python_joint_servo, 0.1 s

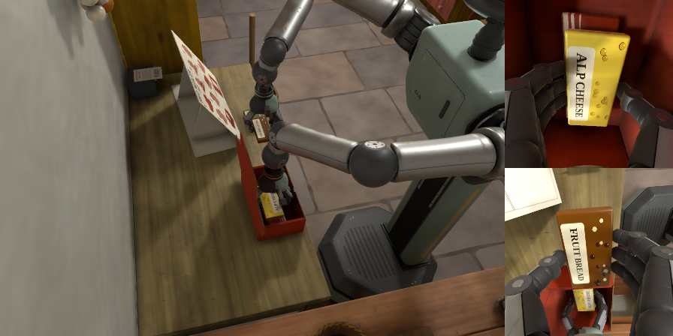R joints 116 36 -128 101 -64 17 -29, 547 -234 979, 0 1 -100, -100 -1 0, 54, tips 0 -37 145, 23 35 146, 0 35 147, -23 35 147. L joints 96 2 -119 73 -64 13 -16, 574 3 879, 1 0 -100, 100 2 1, 59, tips 0 42 145, 23 -34 147, 0 -34 147, -23 -34 147. Torso joints 766. Base. Camera 796 666 1961, -14 -59 -79, -97 22 1
right.servo_j([2.029, 0.621, -2.232, 1.759, -1.119, 0.291, -0.499])
right.gripper.move(0.054)
right.move_thumb(0.000, -0.037, 0.145)
right.move_index(0.023, 0.035, 0.146)
right.move_middle(0.000, 0.035, 0.147)
right.move_ring(-0.023, 0.035, 0.147)
left.servo_j([1.674, 0.040, -2.074, 1.279, -1.111, 0.229, -0.285])
left.gripper.move(0.059)
left.move_thumb(0.000, 0.042, 0.145)
left.move_index(0.023, -0.034, 0.147)
left.move_middle(0.000, -0.034, 0.147)
left.move_ring(-0.023, -0.034, 0.147)
torso.move(0.766)
base.move(0.000, 0.000, 0.000)

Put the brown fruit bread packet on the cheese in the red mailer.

right.servo_j([2.030, 0.622, -2.231, 1.762, -1.120, 0.290, -0.498])
right.gripper.move(0.039)
right.move_thumb(0.000, -0.031, 0.144)
right.move_index(0.023, 0.032, 0.146)
right.move_middle(0.000, 0.031, 0.146)
right.move_ring(-0.023, 0.031, 0.146)
left.servo_j([1.703, 0.051, -2.055, 1.306, -1.133, 0.239, -0.274])
left.gripper.move(0.060)
left.move_thumb(0.000, 0.043, 0.145)
left.move_middle(0.000, -0.035, 0.146)
left.move_ring(-0.023, -0.034, 0.146)
